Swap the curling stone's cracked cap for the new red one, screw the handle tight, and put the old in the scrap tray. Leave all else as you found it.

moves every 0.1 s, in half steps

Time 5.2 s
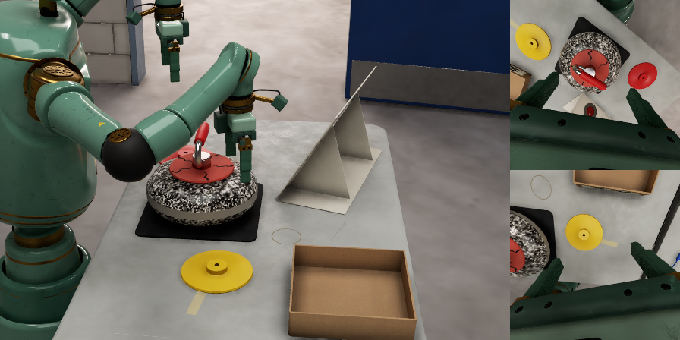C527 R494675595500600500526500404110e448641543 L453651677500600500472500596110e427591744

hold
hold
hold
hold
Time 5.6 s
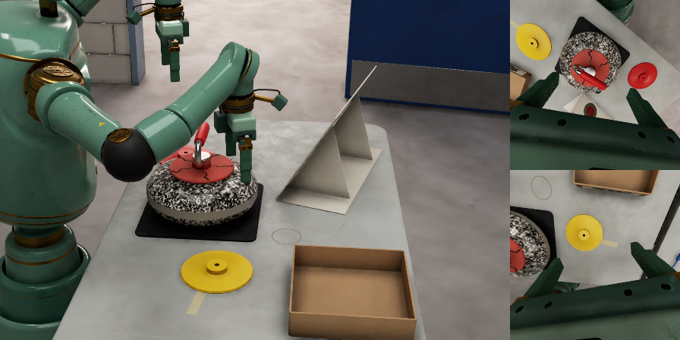C527 R494674595500600500526500404110e448641544 L453651677500600500472500596110e427591744

L505518497500510500500
L509536492500522500500
L514550488500528500500
L517554488500532500500
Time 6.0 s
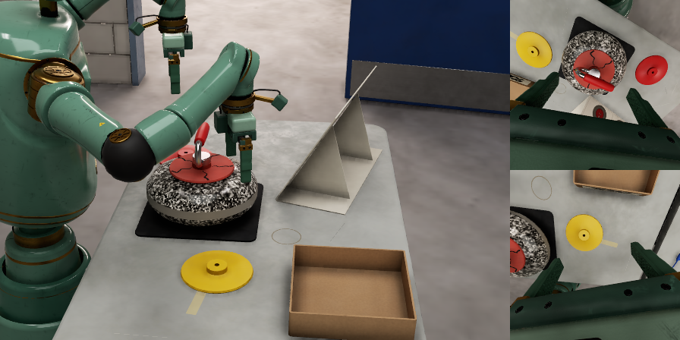C527 R494674595500600500526500404110e448641543 L456659675500600500488500599110e432596743

L516556487500534500500
L516556487500534500500
L517558488500532500500
L517558488500532500500
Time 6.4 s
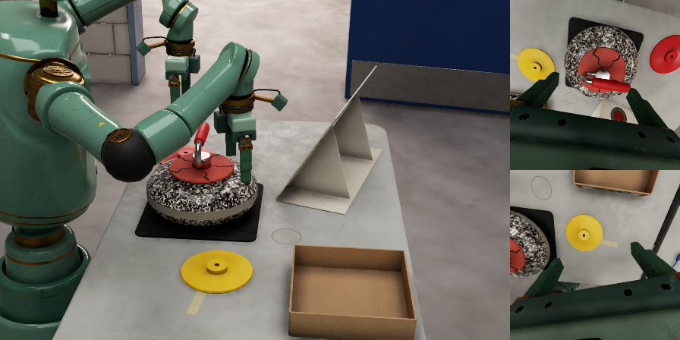C527 R494674595500600500526500404110e448641543 L459672672499600500513500599110e439607741

L516556487498534499500
L516554487498532499500
L513544490498526499500
L511534493501520498500
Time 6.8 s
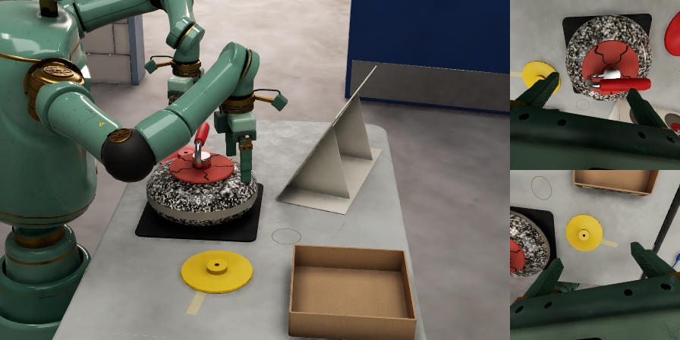C527 R494674595500600500526500404110e448641543 L463683670499600500535500594110e443618738

L505518497
L501504498498504499500
hold
hold
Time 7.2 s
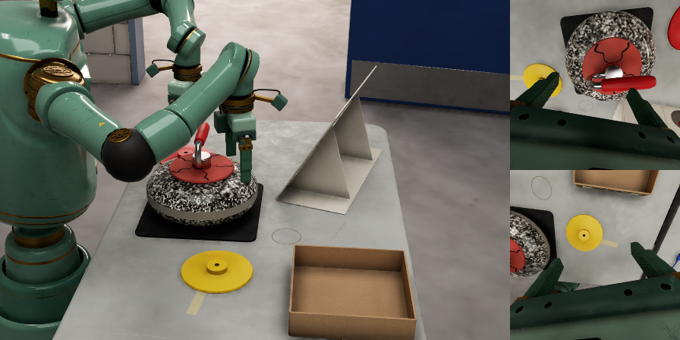C527 R494674595500600500526500404110e447641543 L463684669500600500538500593110e444621738

hold
hold
hold
L498498499
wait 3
L519498492
